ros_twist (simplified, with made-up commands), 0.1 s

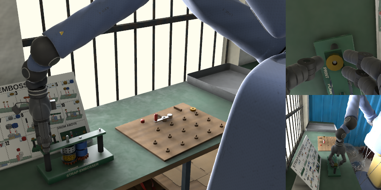R 710 327 955, 0 -1 -100, 93 -36 0, 31, tips 0 -27 176, 15 25 178, -15 26 178. Camera -291 751 1581, 70 -60 -40, -65 -76 0

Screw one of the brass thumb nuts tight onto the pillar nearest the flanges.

twist: {linear: {x: 0.006, y: 0.001, z: -0.002}, angular: {x: 0.00, y: 0.00, z: -0.06}}
gripper: {position: 0.023}
thumb: {thumb_x: 0.000, thumb_y: 0.021, thumb_z: 0.000}
index: {index_x: 0.000, index_y: -0.027, index_z: 0.000}
middle: {middle_x: 0.000, middle_y: -0.026, middle_z: 0.000}
